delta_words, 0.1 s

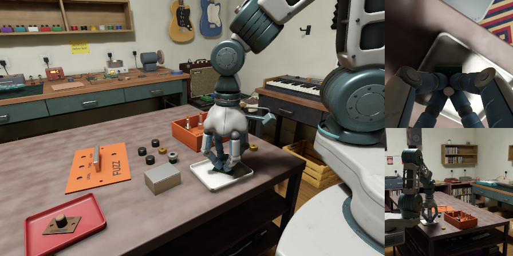R 75 313 484, 0 100 0, -96 0 -28, 12, tips 0 -16 157, 15 0 157, 0 15 157, -16 0 157. Base. Camera 1222, -1 41 91, 100 3 0

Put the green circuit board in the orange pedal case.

R left 1 up 22 away 1 tipaway 0 close 12t500509496i484500492m500486492r515500492
